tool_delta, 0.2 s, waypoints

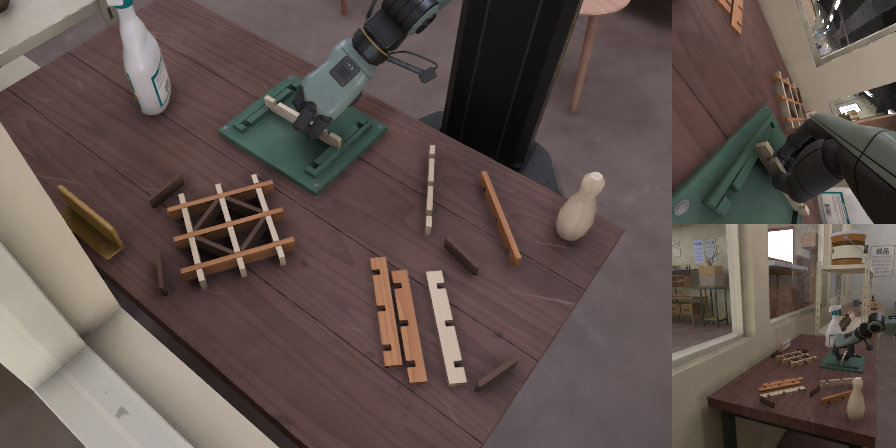R -55 739 763, -42 87 26, -61 -6 -79, 3, tips 20 43 148, 30 65 150, 8 66 150, -14 52 67. Base. Camera 777, -2 80 59, 100 2 0

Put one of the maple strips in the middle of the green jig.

R502500504500500500497t501521493i498490496m499490495r500499500 B500500500
